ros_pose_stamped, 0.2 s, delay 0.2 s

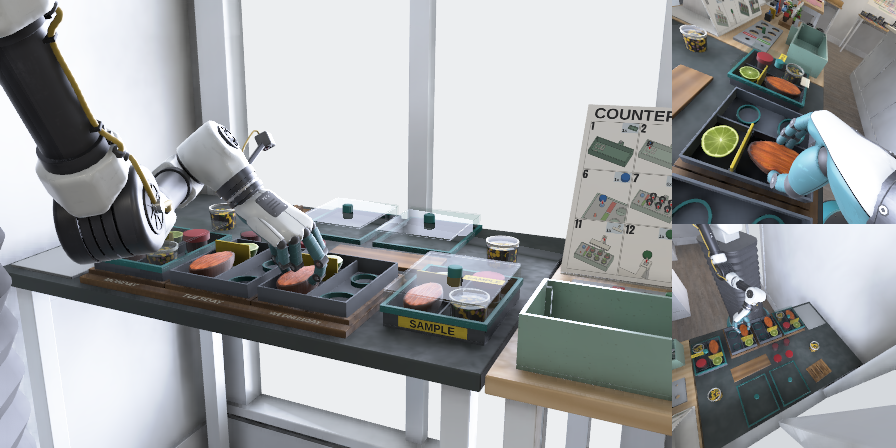R 452 -440 54, 22 -15 -96, -59 -81 0, 39, tips 16 21 125, 24 74 126, 6 76 126, -9 40 64, -21 39 57. Base. Camera -606 -444 439, 96 -5 -28, -5 -100 -2
pose: {position: {x: 0.4524, y: -0.4398, z: 0.0538}, orientation: {x: 0.943, y: -0.306, z: 0.127, w: 0.039}}
gripper: {position: 0.0395}
thumb: {thumb_x: 0.0155, thumb_y: 0.0206, thumb_z: 0.1245}
index: {index_x: 0.0239, index_y: 0.0741, index_z: 0.1258}
middle: {middle_x: 0.0062, middle_y: 0.0760, middle_z: 0.1255}
ring: {ring_x: -0.0095, ring_y: 0.0403, ring_z: 0.0635}
little: {little_x: -0.0209, little_y: 0.0393, little_z: 0.0570}
base: {forward: 0.0000, left: 0.0000, turn_left: 0.000}

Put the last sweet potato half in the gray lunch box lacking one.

pose: {position: {x: 0.4524, y: -0.4397, z: 0.0537}, orientation: {x: 0.943, y: -0.305, z: 0.127, w: 0.039}}
gripper: {position: 0.0523}
thumb: {thumb_x: 0.0150, thumb_y: 0.0130, thumb_z: 0.1246}
index: {index_x: 0.0239, index_y: 0.0803, index_z: 0.1258}
middle: {middle_x: 0.0062, middle_y: 0.0811, middle_z: 0.1253}
ring: {ring_x: -0.0095, ring_y: 0.0403, ring_z: 0.0656}
little: {little_x: -0.0209, little_y: 0.0393, little_z: 0.0592}
